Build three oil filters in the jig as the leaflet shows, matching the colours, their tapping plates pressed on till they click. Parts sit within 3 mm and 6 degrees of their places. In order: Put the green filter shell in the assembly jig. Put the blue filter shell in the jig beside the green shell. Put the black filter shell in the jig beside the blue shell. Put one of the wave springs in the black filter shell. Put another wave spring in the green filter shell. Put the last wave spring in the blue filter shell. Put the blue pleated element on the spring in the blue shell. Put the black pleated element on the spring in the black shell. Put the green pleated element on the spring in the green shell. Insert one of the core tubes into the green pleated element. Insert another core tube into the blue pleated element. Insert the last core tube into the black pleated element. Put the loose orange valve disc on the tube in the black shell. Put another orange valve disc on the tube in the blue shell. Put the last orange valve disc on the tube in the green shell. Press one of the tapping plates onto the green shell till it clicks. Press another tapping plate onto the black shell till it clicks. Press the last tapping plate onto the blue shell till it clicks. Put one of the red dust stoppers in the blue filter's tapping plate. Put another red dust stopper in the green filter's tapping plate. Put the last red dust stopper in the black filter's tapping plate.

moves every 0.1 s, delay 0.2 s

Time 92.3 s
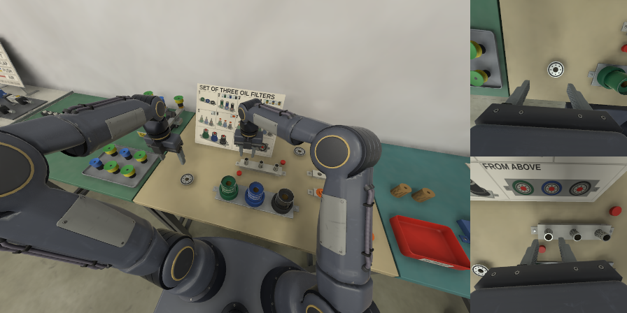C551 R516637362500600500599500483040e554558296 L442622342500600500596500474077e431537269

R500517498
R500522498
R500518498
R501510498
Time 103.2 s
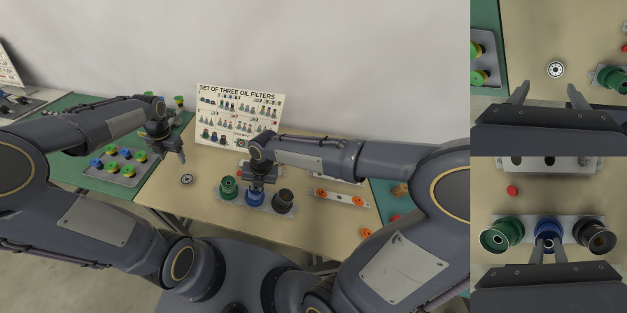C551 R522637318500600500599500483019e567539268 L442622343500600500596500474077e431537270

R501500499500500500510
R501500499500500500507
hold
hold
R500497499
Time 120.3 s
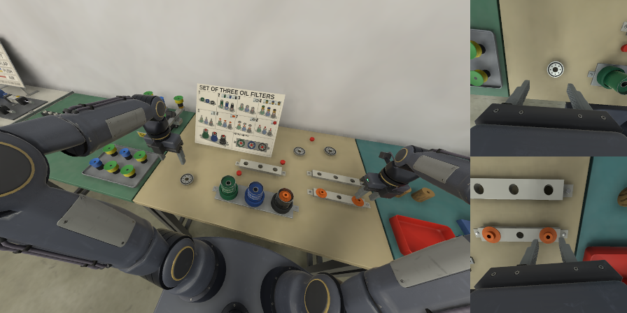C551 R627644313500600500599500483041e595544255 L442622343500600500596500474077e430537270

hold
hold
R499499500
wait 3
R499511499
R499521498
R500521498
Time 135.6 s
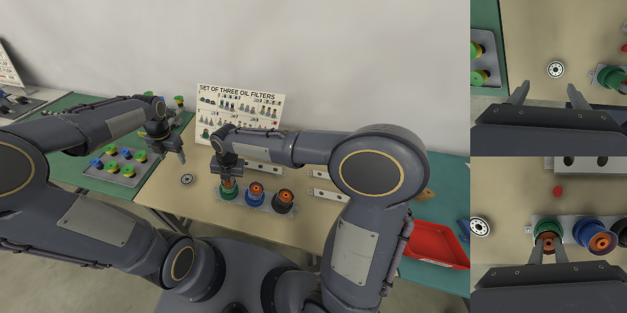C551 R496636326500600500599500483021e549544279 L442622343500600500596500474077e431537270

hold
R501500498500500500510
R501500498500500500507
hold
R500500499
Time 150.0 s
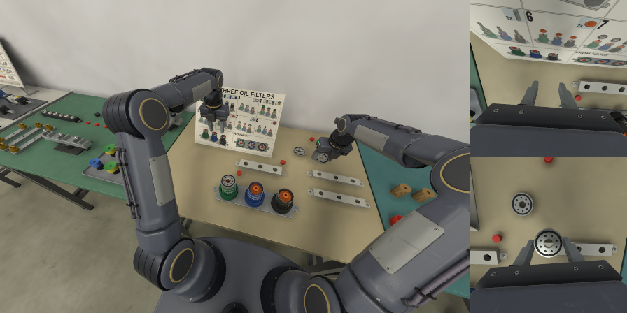C551 R591636350504598521599500483059e588545266 L482622385500600500596500474041e453549313

R457489461
R458489461
R457489460
R456489459
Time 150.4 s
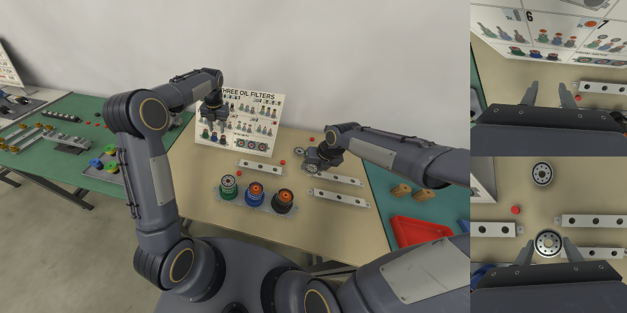C551 R573632334504598521599500483059e583538253 L482622385500600500596500474041e453549313

R457490460
R459492462
R464496467
R473500475
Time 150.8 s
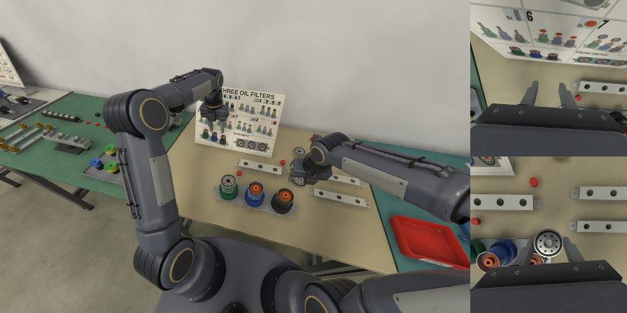C551 R558629319504598521599500483059e582536241 L482622385500600500596500474041e453549313

R485502486
hold
hold
hold
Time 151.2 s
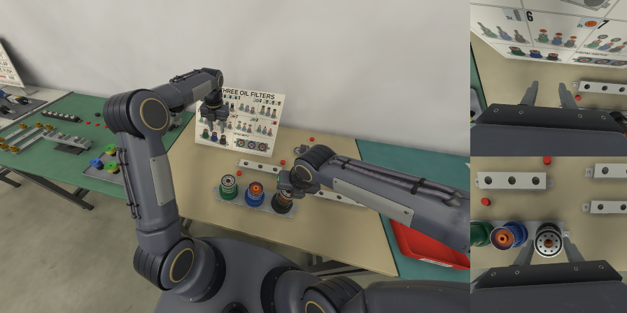C551 R548629311504598521599500483059e581536238 L482622385500600500596500474041e453549313

R500505500
R500510500
R501511500
R501508500
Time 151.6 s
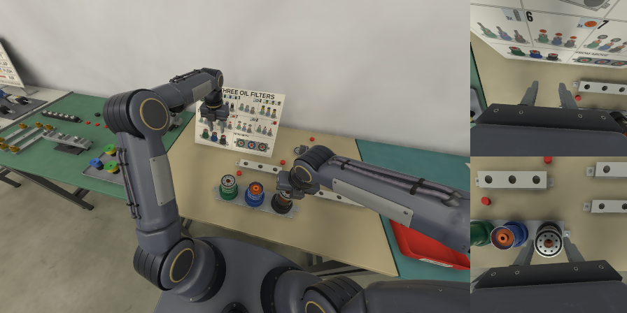C551 R548631311504598520599500483059e581536240 L482622385500600500596500474041e453549313

R500507499
R500506499
R500504499
R500505499
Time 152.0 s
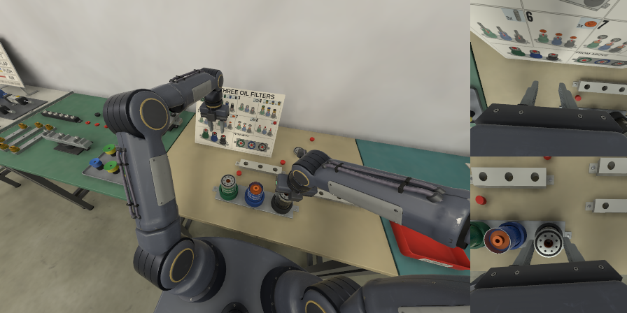C551 R548634311504598521599500483059e581536242 L482622385500600500596500474041e453549313

hold
hold
R500504498
hold
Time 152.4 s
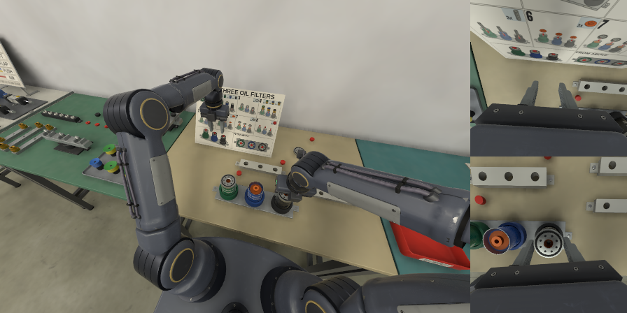C551 R548634312504598521599500483059e581536242 L482622385500600500596500474041e453549314

hold
R500504499
hold
R500505499
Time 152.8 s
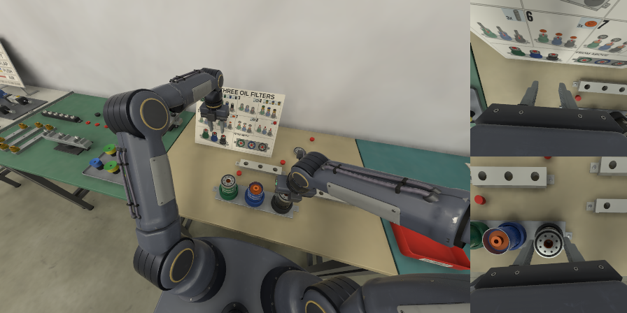C551 R548635312504598521599500483059e580536242 L482622385500600500596500474041e453549314

hold
hold
hold
R500501498500500500516
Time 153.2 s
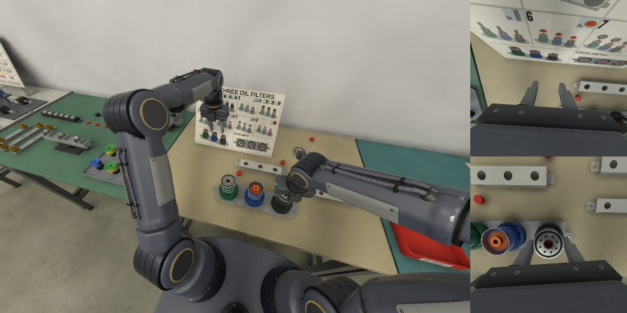C551 R548635312504598521599500483058e580536243 L482622385500600500596500474041e453549314

R500499498
hold
R500499499
hold
hold
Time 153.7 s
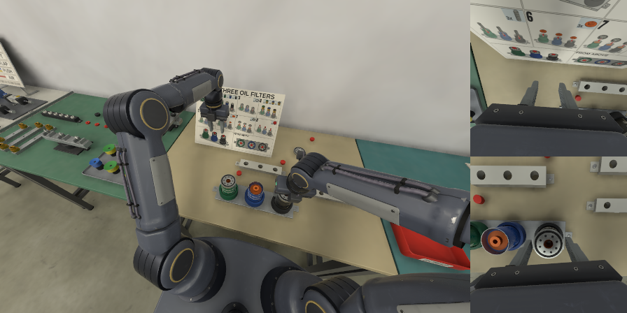C551 R548635311504598521599500483074e580536242 L482622385500600500596500474041e453549313

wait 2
R500496499
R500493499499500501500
R500489499495500501500
R500488499489500501500
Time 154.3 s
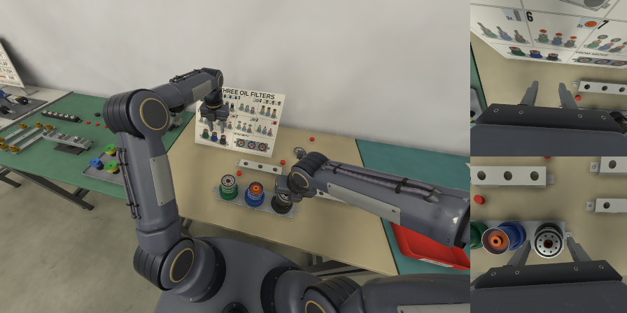C551 R548634311503598520599500483074e581536242 L482622385500600500596500474041e453549313

R499490499486500502500
R499492499486500503500
R500495498491500502500
hold
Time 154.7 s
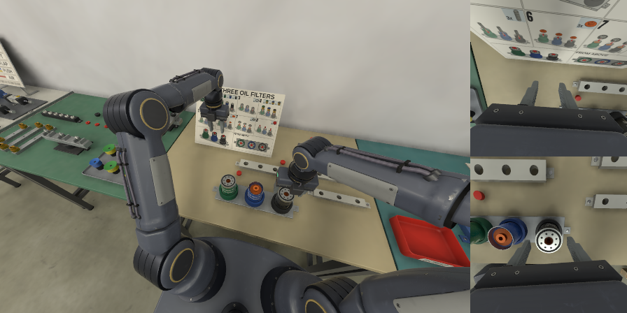C551 R548629311500600501599500483074e580536247 L482622385500600500596500474041e453549313

R500500499
R500500499501500500460
R500500499501500500460
R500499499500500500460
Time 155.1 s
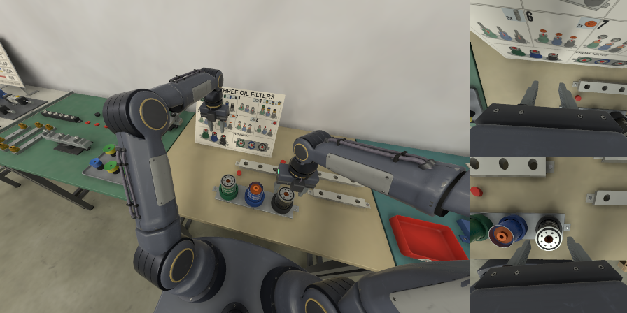C551 R548629311499600500599501483074e580536248 L482622385500600500596500473041e453549313

hold
hold
R500500499500500500471
hold
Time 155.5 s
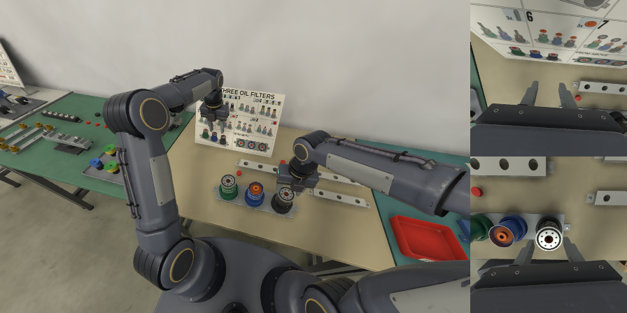C551 R548629311499600500599501483045e580536248 L482622385500600500596500474041e453549313

hold
hold
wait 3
R500503499
R501507499
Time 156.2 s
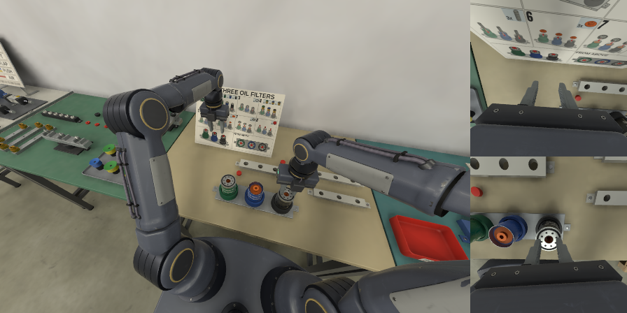C551 R548629311499600500599501483030e580536248 L482622385500600500596500474041e453549313

R501508499
R500506499
R500505499
R500504499
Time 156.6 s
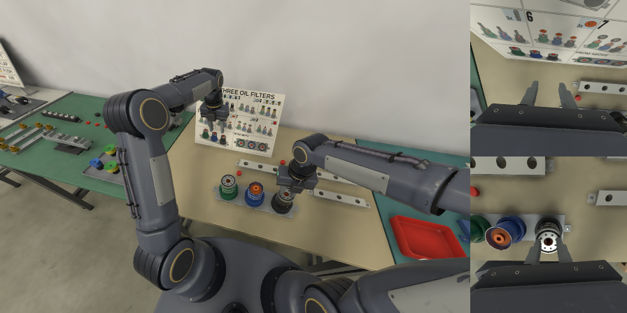C551 R548632311500600500599500483030e580537249 L482622385500600500596500474041e453549313

R500506499
R500507499500500500500
hold
hold
R500508499
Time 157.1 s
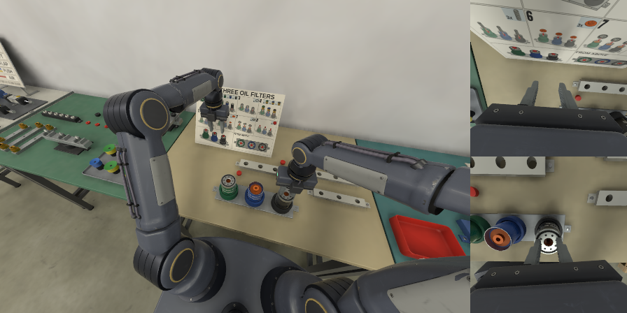C551 R548632312500600500599500483030e580537250 L482622385500600500596500474041e454549314

R500509499
R500510499
R500511499
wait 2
R500506498
R501499499
R503491504
R507485513501500500510
R515490528e503504517
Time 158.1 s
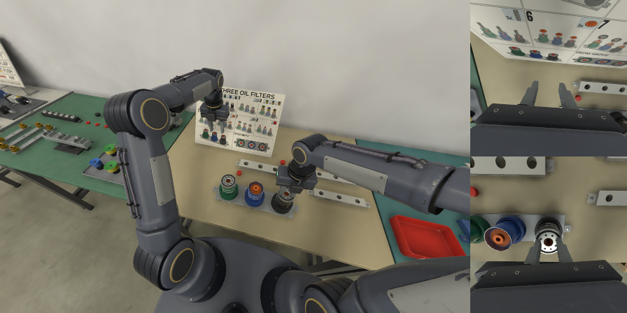C551 R549632312500600500599500483030e580537249 L482622385500600500596500474041e453549313

R522501542500500500519
R526508549
R527511550500500500509
R527511548
